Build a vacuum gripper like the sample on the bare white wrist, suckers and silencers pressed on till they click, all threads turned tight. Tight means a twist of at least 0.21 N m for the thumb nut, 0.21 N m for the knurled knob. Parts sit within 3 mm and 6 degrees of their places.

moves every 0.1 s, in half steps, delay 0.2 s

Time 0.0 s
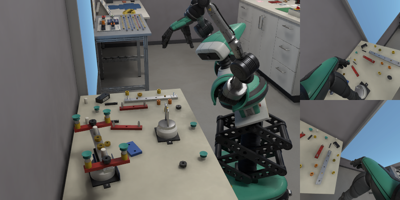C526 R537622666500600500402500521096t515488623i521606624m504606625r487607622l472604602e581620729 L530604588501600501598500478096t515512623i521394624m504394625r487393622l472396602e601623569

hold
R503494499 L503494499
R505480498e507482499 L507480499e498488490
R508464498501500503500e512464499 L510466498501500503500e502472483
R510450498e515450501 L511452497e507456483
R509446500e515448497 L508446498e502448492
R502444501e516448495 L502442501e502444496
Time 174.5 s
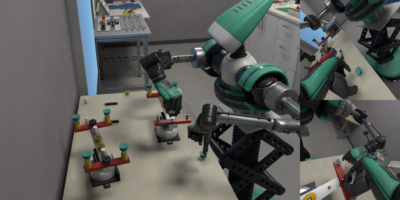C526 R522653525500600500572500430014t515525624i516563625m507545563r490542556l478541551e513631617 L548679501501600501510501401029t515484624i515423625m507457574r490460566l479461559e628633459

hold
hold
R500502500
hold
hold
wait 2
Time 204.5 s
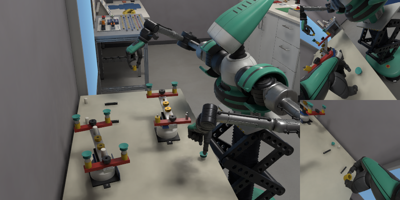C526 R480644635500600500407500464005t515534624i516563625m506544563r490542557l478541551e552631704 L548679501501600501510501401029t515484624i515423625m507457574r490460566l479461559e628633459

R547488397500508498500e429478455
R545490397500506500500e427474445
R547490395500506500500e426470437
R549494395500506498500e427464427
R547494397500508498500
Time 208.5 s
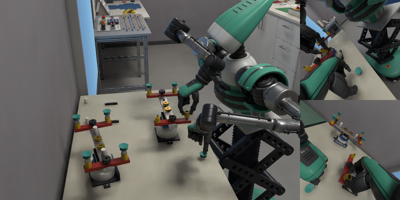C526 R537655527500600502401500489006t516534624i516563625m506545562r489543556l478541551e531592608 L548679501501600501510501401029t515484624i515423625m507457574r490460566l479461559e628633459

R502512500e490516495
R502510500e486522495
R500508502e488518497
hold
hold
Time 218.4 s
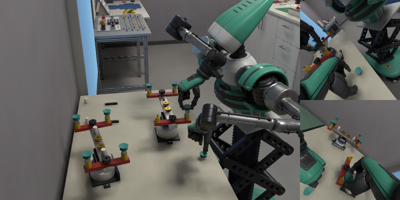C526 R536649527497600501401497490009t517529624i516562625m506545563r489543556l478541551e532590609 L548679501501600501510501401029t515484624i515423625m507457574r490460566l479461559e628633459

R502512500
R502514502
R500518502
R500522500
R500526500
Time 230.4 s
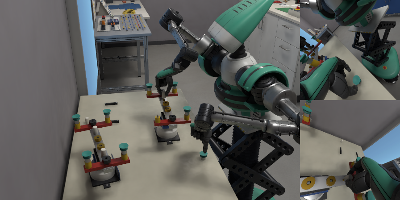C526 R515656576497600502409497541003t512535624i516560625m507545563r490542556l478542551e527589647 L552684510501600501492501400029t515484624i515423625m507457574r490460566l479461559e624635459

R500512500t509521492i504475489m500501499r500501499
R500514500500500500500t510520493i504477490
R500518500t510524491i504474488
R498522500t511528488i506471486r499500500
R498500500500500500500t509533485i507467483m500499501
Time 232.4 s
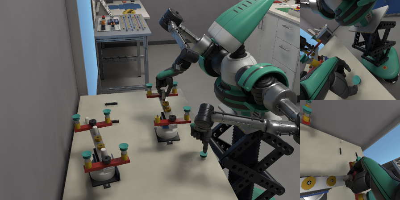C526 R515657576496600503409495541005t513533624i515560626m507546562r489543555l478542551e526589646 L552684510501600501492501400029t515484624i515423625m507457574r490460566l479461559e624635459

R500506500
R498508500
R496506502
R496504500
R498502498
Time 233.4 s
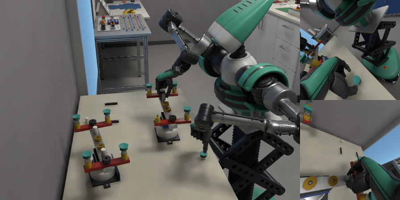C526 R514658576496600503409495541004t509533624i516559625m507546562r489543555l478542551e526590645 L552684510501600501492501400029t515484624i515423625m507457574r490460566l479461559e624635459

Rt505518494i502483493
R506498504t505521492i503479491
R504500506t506525490i504476489
R502500506t506528489i505473488
R500498504t506530486i504470485
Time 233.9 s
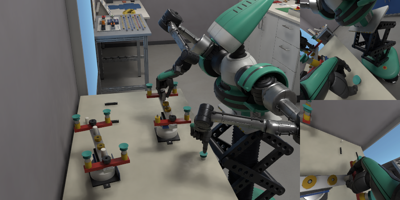C526 R515658576496600503409495541004t511534624i517559625m507546563r489543555l478542551e526589646 L552684510501600501492501400029t515484624i515423625m507457574r490460566l479461559e624635459

R498498504t507534484i507468483
R496500504
R496500502
R496500500i506468483
R500500498
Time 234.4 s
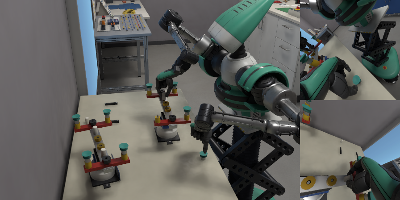C526 R514658577496600503409495541003t509534624i516559625m507546563r489543555l478542551e526590646 L552684510501600501492501400029t515484624i515423625m507457574r490460566l479461559e624635459

R504500500
hold
Rt510526489i504475488
Ri504474488
Rt511530487i505471486
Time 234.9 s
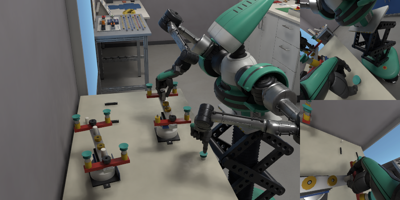C526 R515658576496600503409495541003t508535623i517559625m507546563r489543555l478542551e526590646 L552684510501600501492501400029t515484624i515423625m507457574r490460566l479461559e624635459

Rt509523491i503478490m500500499r500501499l500500499
R500504500t508519494i502482493
R500508498t508522492i503479491
R500512500t507516495i502485495l501500500
R500512500r500500501l501500501
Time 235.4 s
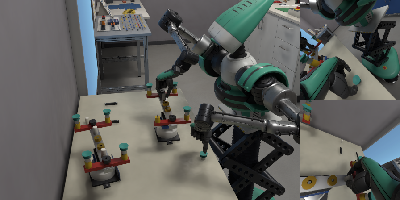C526 R515659576496600503409495541004t510533624i516559625m507546562r490544555l477542550e526590646 L552684510501600501492501400029t515484624i515423625m507457574r490460566l479461559e624635459

R500514500t506518494i503484494m500500501
R500518500t506521493i504479492r500499501
R500522502t506524491i505476489
R500524502t506527489i504473487
R498500500t507530487i505470485
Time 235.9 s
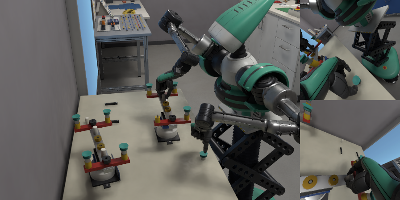C526 R515660576495600503409495541004t511534623i517560626m507546562r490543556l478542551e525590645 L552684510501600501492501400029t515484624i515423625m507457574r490460566l479461559e624635459

Rt508531486i506469484
hold
hold
hold
hold
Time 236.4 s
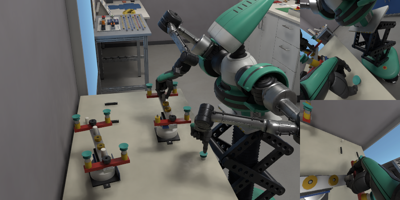C526 R515660576496600503409495541003t511534623i517559625m507546563r490543556l478542551e525591645 L552684510501600501492501400029t515484624i515423625m507457574r490460566l479461559e624635459

R500498502t508533485i505468483
R500494502
Rt508530487i505471486
Rt508532485i505470484
Rt508533484i505468483
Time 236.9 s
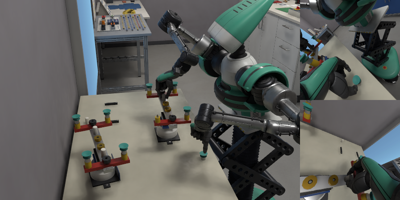C526 R515660576496600503409495541003t511534624i517559625m507546563r490543556l478542551e525591645 L552684510501600501492501400029t515484624i515423625m507457574r490460566l479461559e624635459

hold
Ri506468483
hold
Rt506526490i503475489 L500504500t500498500i500502500
R500498502t502509497i501491497 L500518502t500495500i500505500
R500500502t500499500i500501500 L500534502
Rt500499500i499501500 L500544502t500496500i500505500
Rt500499500i500502500 L500542500t500497500i500505500
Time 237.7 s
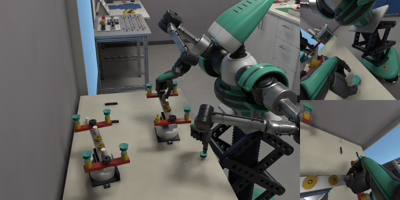C526 R515660576496600503409495541004t511534624i518559626m507546563r490543556l478542551e525591645 L552685510501600501493501400026t515482624i515425625m507457574r490460566l479461559e624635459

Rt500499500i500502500 L500528500t500497500i500505500
Rt501495500i500506500m500499502r500499501l500499501 L500512500t500497500i500505500
Rt503490500i499509500m500498506r500500503 L500504500t500496500i500505500
Rt504492500m500498507r500499504l501498505 Li500505500
Rt503496500i499504500m499499507r500497504l501499503 Lt499496500i500505500
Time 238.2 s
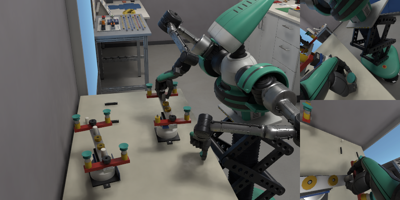C526 R514660576496600503409495541010t511530624i517563626m507545563r490543556l478542551e525591645 L552694510501600501492501400017t516477624i515432625m507457574r490460566l479461559e624636459

Ri499501500m499500505r500498505l501499506 Lt500501500i500501500
Rm500500504r500500504 Lt501488497i502512496m500500498r500499499l500500499
Rr500500504l500499504 Lt502475492i504524490m500500497r500500497l500500497
Lt504466486i506532484m500500497
Li506530486m500500497r500500497l501500497
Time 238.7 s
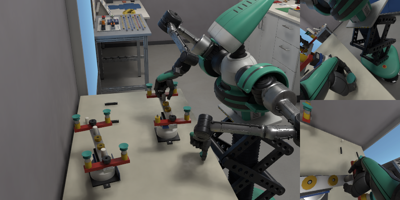C526 R514660576496600503409495541020t514522624i516571626m506543573r490540563l479539558e525591645 L552694510501600501492501400012t515474624i516437625m507457574r490460566l479461559e624636459

R502496500r500500501 L500496500t503468487i506530486m500500497r500500497l501499498
R502478500 L500480500i506531485m500500497r500500497l501499498
R498456500 L500458502m500500497r500500497l500500498
R490434501500498500500 L502432502
R476424504500494500500 L502414502m500500497r500499497l500500498
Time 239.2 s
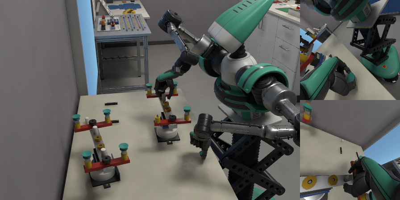C526 R515658576496600503409495541020t515522624i515571626m507543574r490540566l478539560e525590646 L552692510501600501492501400009t516471623i515438625m507456569r490460561l479460555e624636459

R449438511500488500500e512496535 L500400502
R421460515498484500500e504510538 L496394502m500500497l500499498
R401488518498480498500e493524540 L492392503500498500500
R391508517500476498500e488532535 L488394505500496500500m500499498r500499499l500499499
R387522519500476500500e486536531 L479396509500492498500
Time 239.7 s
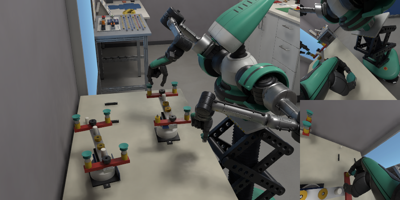C526 R505643577496600502406496534020t515522624i515571626m507543574r490540566l478539560e528589653 L551670510500600501493501400009t516471623i516438625m507456565r490459557l479460552e623634458

R389528519498476500500e484540527 L467400512500488498500
R391532519498476500500e483540521 L443416520502482498500r499499499l500499500
R391534517498476502500e483538515 L422436527502474500500
R391540517498476502500e482538507 L408466532502470500500
R391540517498476500500e480538501 L399488536502466500500e423492519
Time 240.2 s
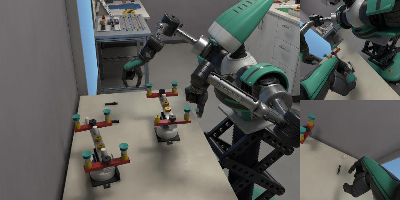C526 R476647580498600501401498513020t515522624i515571626m507543574r490540566l478539560e523598660 L544644513501600501502501400009t515471623i516438625m507455563r490458556l478458551e608633458

R393542517500478500500e478538493 L397508535502466500500e430494522
R395544517500478500500e477540484 L399518536500466502500e440496522
R397548517498478502500e475540478 L410526532500468502500
R399550515498478502500 L424528527502474502500
R403556514498478500500 L449532517502482502500
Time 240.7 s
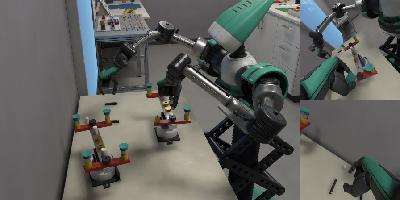C526 R447658583500600501400500492020t515522624i515571626m507543574r490540566l478539560e518608658 L518641520501600502530502405009t515471623i516438625m507455563r490458556l478458551e588631462

R409562512498480500500 L471530508500490502500
R429572509500484502500 L490520501
R454574505500490502500 L498508500
R478562501
R492546499498498502500 L502500502500500502500
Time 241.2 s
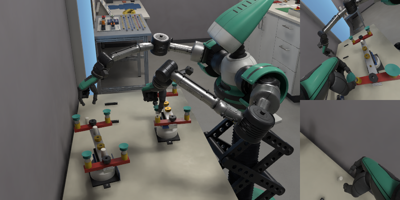C526 R423673586501600500403501475020t515522624i515571626m507543574r490540566l478539560e512621648 L506648524501600502543502410009t515471623i516438625m507455563r490458556l478458551e582633465

R500526498
R502508498500500502500 Lt505469487r500499500
R502500498
hold
hold
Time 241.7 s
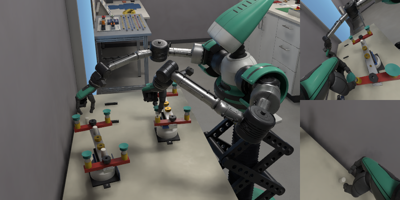C526 R420683586500600500404500472020t515522624i515571626m507543574r490540566l478539560e511627646 L506648524500600502543502410009t516471623i516438625m507455563r490458556l478458551e582633464

L500504500502500500500
L500508500504500502500
L500510500
L500510500
L500512500
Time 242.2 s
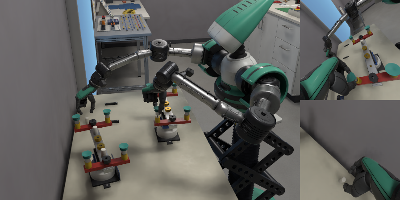C526 R420683586500600500404500472020t515522624i515571626m507543574r490540566l478539560e511627646 L506649524499600504543504410009t517471623i516438625m507455563r490457556l478458551e583634464

L500512500
L500512500
L502510500
L502514500t502469487
L500520500500500498500
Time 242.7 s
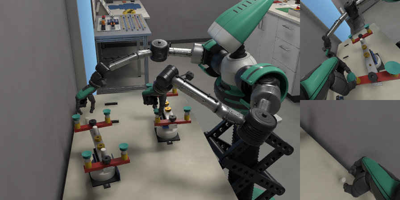C526 R420683586500600500404500472020t515522624i515571626m507543574r490540566l478539560e511627646 L506652524498600504543504410009t517471623i516438625m507455563r490457556l478458551e583635464

L500524500
L500528500
L498500500
hold
L498502500500500500500
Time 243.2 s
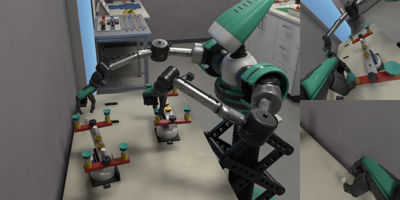C526 R421683586500600500404500472020t515522624i515571626m507543574r490540566l478539560e511627646 L506652524498600505543505410009t517471623i516438624m507455563r490457556l478458551e584636464

hold
hold
hold
L500498500
L500494500
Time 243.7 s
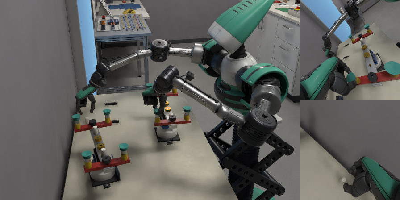C526 R420683586500600500404500472020t515522624i515571626m507543574r490540566l478539560e511627646 L506652524498600504543505410009t518471623i516438625m507455563r490457556l478458551e583636464

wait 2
L502494500500500500500
hold
L500494500
hold
R502502500t501502501i500497500 Lt500476491i504524490
R502518500t501504501i500494500 L500496500t500492498i501509498
R502536500t501505500 L500498500t500501500i500499500
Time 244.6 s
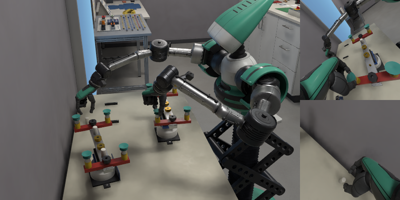C526 R420683586500600500404500472020t515522624i515571626m507543574r490540566l478539560e511627646 L506652524499600504543504410009t518471623i516438625m507455563r490457556l478458551e583635464

R502544502t500506500i500494500 Lt500501500
R500540502t500506500i500494500 Lt500501500i500499500
R500528500i500494500 Lt500501500i500499500
R500514498t500505500i501494500 L502500500t500505500i500495500m500500502r500501501l500501501
Rt500506498i501493498 Lt498512500i500487500m500501506r500500503l500500503
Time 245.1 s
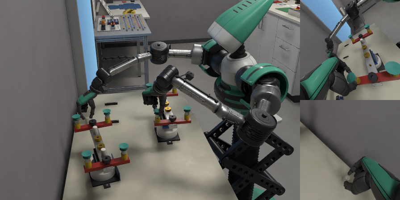C526 R420691586500600500404500472009t515529625i515563626m507543574r490540566l478539560e510631645 L506652524499600504543504410013t518474624i516435625m507455563r490457556l478458551e583635464

Rt501519493i503481492m500500498r500500498l501501498 Lt497510500i499488500r500501504l500501504
Rt503531486i505471485m500500497r500500497 Lt498505500i499493500m499500506l501502505
Rt505534484i507469483m500500497r500500497l501501497 Lm499500505r500503504
Rt505533485m500500497r500500497 Lm500500505r500502504
Ri506470484m500500497r500500497l500500498 Lm500500503l500500502
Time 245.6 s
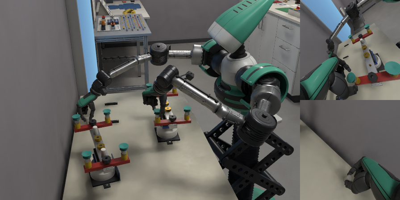C526 R420693586500600500404500472002t514533624i516557625m507543572r490540564l479540558e510632645 L506652524499600504543504410030t516484624i515423625m507456569r490458560l478459555e583635464

Rm500500497r500500497l500500498 Lr500500502
Rt507532485m500500497r500500497l500500498 Lr500500502l500500502
R502488500 L500490500
R504468500t508532485m500500497r500501497l500501498 L500472498
R517448491 L503458490500496500500
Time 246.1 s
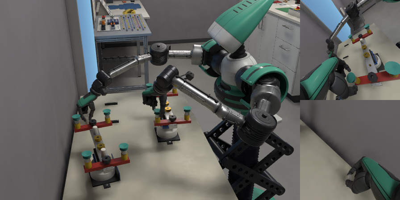C526 R420693586500600500404500472001t512534623i516557625m507544568r490540560l479540555e510632645 L506652524499600504543504410029t516484624i515423625m506456574r490460565l478460559e583635464

R542436477t508532485m500500497l500501498e509454523 L507454478498492500500
R566434464 L515462455498484500500l501501500
R583440455m500501498r500501499l500501498 L521480431498476498500
R591452450500500500500 L524498411498468498500
R594458446 L524510403498466498500
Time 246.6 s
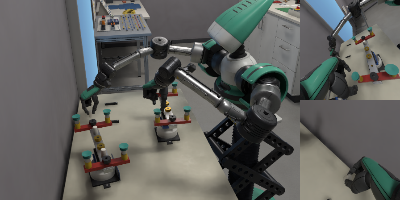C526 R428681582499600499404499472001t516534624i516557625m507544564r490541557l478541552e512623650 L507643519499600503548503413029t516484624i515423625m506456574r490460566l478461559e585632463

R596462446t501531485r499501499e511464509 L524518403498466498500
R598462446e508464501 L524522405496466498500
R598464446500500500500e510462495 L524524411496468498500
R598466446 L521526423498472498500
R598468446t499530485r500501500 L514524443498480498500
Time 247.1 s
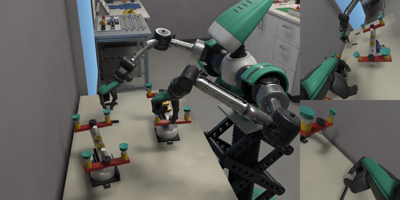C526 R453669570499600499404499472001t520535623i516557625m507545563r490542556l478542550e515614655 L514645495500600502572501431029t516484624i515423625m506456574r490460566l479461559e604633458

R598468444 L506524466498488500500
R598470444e504470466 L503520484498494500500
R600470444t499530486i507468483e506466462
R600470444500500500500e509464458
R600470444
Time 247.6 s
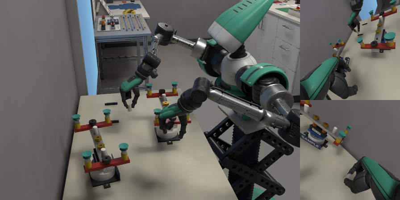C526 R479661557498600499404498473001t518535623i516558625m507545563r490543556l478542550e517606650 L518652482501600500582500443029t516484624i515423625m506456574r490460566l479461559e614633458

R598472444
R598476446
R592480448t508530486i507468482e514472441 L500500500
R583488453e516474445
R564500466
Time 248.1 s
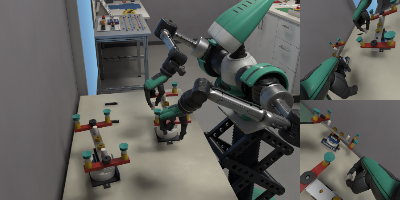C526 R506654544498600499404498473000t511536623i516557625m507545563r490543556l478542550e520598637 L518652482501600500583499444029t516484624i515423625m506456574r490460566l479461559e614633458

R537518480
R517520491
hold
Rt509531486i507469483
hold
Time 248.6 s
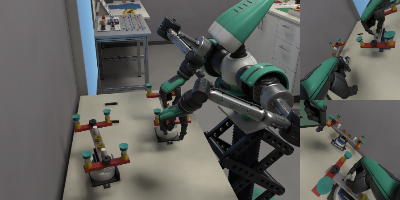C526 R520655537498600500404498473001t512535623i516557625m507545563r490543556l478542550e522595627 L518652482501600500583499444029t516484624i515423625m506456574r490460566l479461559e614633458

R500500500
R500502500498500502500
R502508502496500502500t501531485
R502510502496500502500
R502512502t497529486
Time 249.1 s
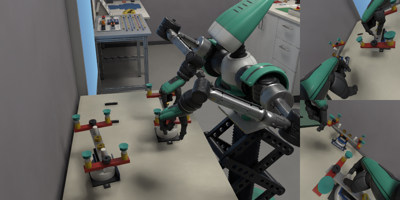C526 R520656537498600499404498473001t521535624i516557625m507545563r490543556l478542550e522595627 L518652482501600500583499444029t516484624i515423625m506456574r490460566l479461559e614633458

R500510500
R500514500
R500516500
R500518502t497529486i507468482
R500522502
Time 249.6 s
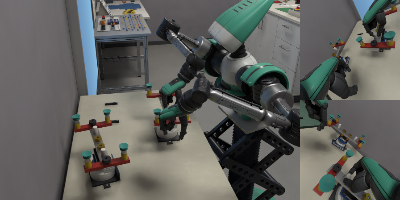C526 R520658537497600497404496473001t521535623i516557625m507545563r490543556l478542550e521596627 L519652482501600500583499444029t516484624i515423625m506456574r490460566l479461559e614633458

R500528504
R498500502t499531485i507469483
R498500502502500498500
hold
hold
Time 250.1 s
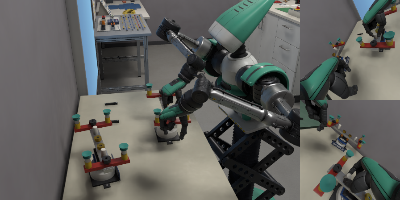C526 R521658537496600497404496473002t521535623i516558625m507545563r490543556l478542550e521596627 L519652482501600500583499444029t516484624i515423625m506456574r490460566l479461559e614633458

hold
hold
R500502502
R500498502
hold
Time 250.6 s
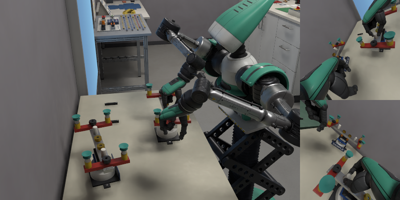C526 R520657537496600497404496473002t521535623i516559625m507545563r490543556l478542550e521596627 L519652482501600500583499444029t516484624i515423625m506456574r490460566l479461559e614633458

R500500502502500500500
hold
hold
hold
R502502500
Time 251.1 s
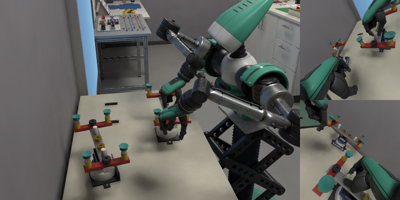C526 R520657538497600498404496473003t521534624i516559625m507545563r490543556l478542550e521596627 L518652482501600500583499444029t516484624i515423625m506456574r490460566l479461559e614633458

R500504500
R498506502
R496508502
R496508500
R496508498
